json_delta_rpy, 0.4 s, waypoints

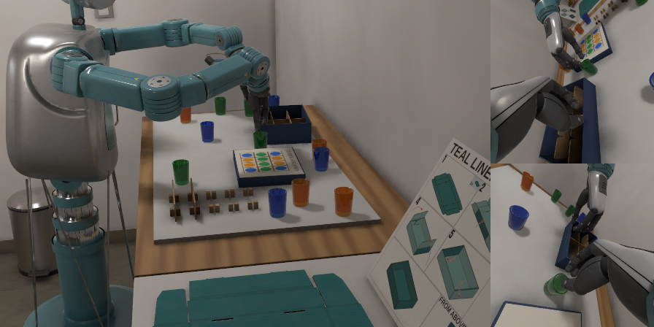R 582 -201 100, 0 0 -100, 39 92 0, 14, tips 15 32 124, 21 61 126, 5 61 125. L 589 -34 113, 12 4 -99, -46 89 -2, 14, tips 15 -32 124, 21 -61 126, 4 -61 125. Base. Camera 317 -1926 613, 12 93 -34, 99 -14 -3

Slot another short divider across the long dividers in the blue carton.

{"right": {"position": {"x": 0.0, "y": 0.1, "z": -0.1}, "thumb": {"thumb_x": 0.1, "thumb_y": 0.4, "thumb_z": 0.1}, "index": {"index_x": 0.0, "index_y": 0.1, "index_z": 0.0}, "middle": {"middle_x": 0.1, "middle_y": -0.4, "middle_z": 0.1}}, "left": {"position": {"x": -41.9, "y": -28.2, "z": -1.0}, "rotation": {"roll": 1.6, "pitch": -2.5, "yaw": -25.9}, "thumb": {"thumb_x": 0.1, "thumb_y": 0.1, "thumb_z": 0.0}, "index": {"index_x": 0.0, "index_y": 0.1, "index_z": 0.0}, "middle": {"middle_x": 0.0, "middle_y": 0.1, "middle_z": 0.0}}}
